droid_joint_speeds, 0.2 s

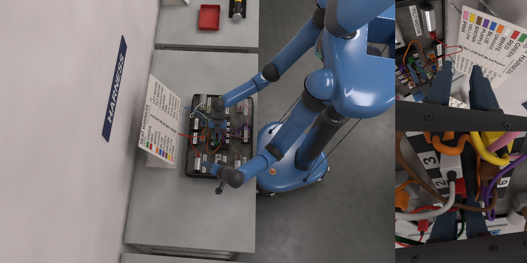R joints -42 37 48 26 -69 -64, 480 275 139, -7 50 -86, -99 -17 -2, 17. L joints 55 23 105 52 -112 -121, 475 497 353, 63 -38 -68, 76 8 65, 28. Torso joints 845. Base. Camera 327 1020 1986, 13 -38 -91, -97 -23 -4

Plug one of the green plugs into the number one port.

[0.00, 0.01, -0.01, 0.00, 0.00, 0.00, 0.91, 0.00, 0.00, -0.01, 0.00, 0.00, 0.00, 0.71, 0.000, 0.000, 0.000, 0.00]
